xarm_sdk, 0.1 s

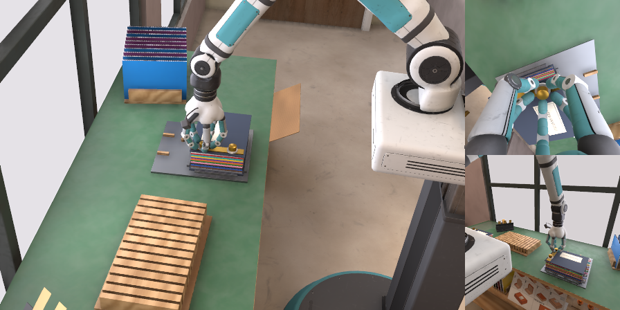R 585 -22 96, 0 0 -100, 34 -94 0, 31, tips 0 -24 146, 22 -7 147, 13 19 146, -14 20 147, -22 -7 147. Base. Camera 323 1270 1076, 11 -78 -61, -98 -18 6
arm.set_servo_cartesian([585.1, -22.1, 96.4, 179.9, 0.2, 19.6])
arm.set_gripper_position(167)
arm.move_thumb(0.0, -23.8, 146.3)
arm.move_index(22.4, -7.5, 146.5)
arm.move_middle(13.4, 18.6, 146.0)
arm.move_ring(-13.6, 19.6, 146.7)
arm.move_little(-22.4, -7.3, 146.9)
base.move(0.0, 0.0, 0.0)

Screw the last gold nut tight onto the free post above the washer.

arm.set_servo_cartesian([585.2, -22.1, 96.5, 179.9, 0.2, 19.5])
arm.set_gripper_position(169)
arm.move_thumb(0.0, -23.4, 146.4)
arm.move_index(21.4, -7.5, 146.5)
arm.move_middle(13.5, 19.0, 146.2)
arm.move_ring(-13.6, 18.6, 146.7)
arm.move_little(-22.3, -7.1, 146.9)
